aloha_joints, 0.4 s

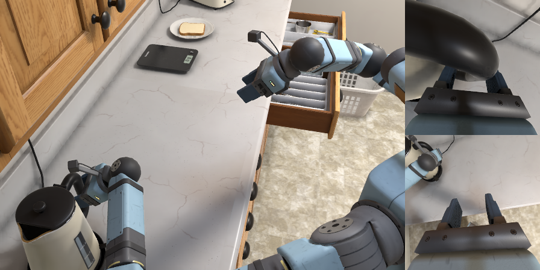R joints 94 -4 -64 98 -123 90 54, 483 203 399, 55 49 -68, 66 -75 0, 49. L joints 45 73 -46 102 -155 80 83, 621 645 138, 51 63 -58, 80 -60 6, 60. Torso joints 423. Camera -166 736 991, 63 -39 -67, -53 -85 0
[0.789, 1.266, -0.805, 1.777, -2.706, 1.388, 1.449, 0.64, 1.634, -0.078, -1.115, 1.716, -2.151, 1.564, 0.950, 0.52, 0.423]

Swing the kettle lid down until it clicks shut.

[0.791, 1.267, -0.803, 1.789, -2.701, 1.401, 1.449, 0.64, 1.635, -0.079, -1.115, 1.715, -2.150, 1.564, 0.949, 0.52, 0.423]
